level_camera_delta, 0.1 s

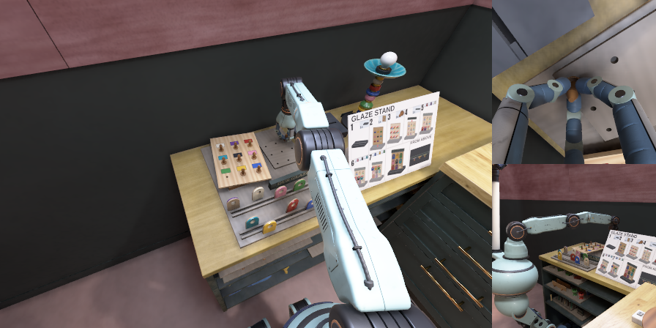R 183 654 741, 7 99 7, -65 10 -75, 7, tips 0 -13 146, 9 5 147, -9 5 146. Base. Camera 697, 0 75 66, 100 0 0

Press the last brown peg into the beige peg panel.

R500488500500500500493t500504499i494496497m505496497 B500500500
